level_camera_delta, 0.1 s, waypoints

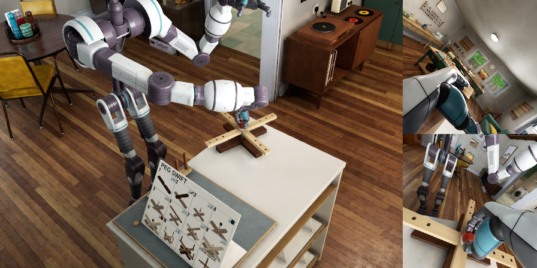R 142 1211 1540, 1 100 -1, -39 1 92, 21, tips 23 37 153, 33 80 154, 9 77 154. L 219 768 1869, 2 12 -99, -100 2 -2, 119, tips 21 14 152, 30 -130 154, 6 -130 154. Base. Camera 1329, -4 64 77, 100 6 0

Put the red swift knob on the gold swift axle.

R501500500500500500485t503534487i498481493m499487494 L501500500500500500500 B501499500
